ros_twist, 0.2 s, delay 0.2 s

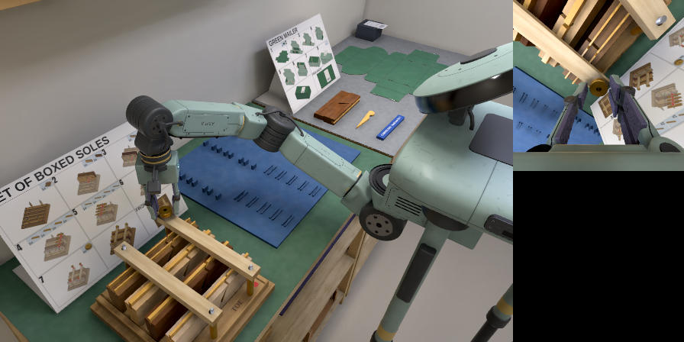R 637 367 171, 0 0 -100, 75 66 0, 37. Base. Camera 92 779 831, 44 -63 -64, -80 -59 3

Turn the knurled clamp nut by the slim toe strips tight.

twist: {linear: {x: 0.002, y: -0.001, z: 0.001}, angular: {x: 0.00, y: -0.01, z: 2.09}}
gripper: {position: 0.037}
cmd_vel: {linear: {x: 0.000, y: 0.000}, angular: {z: 0.00}}
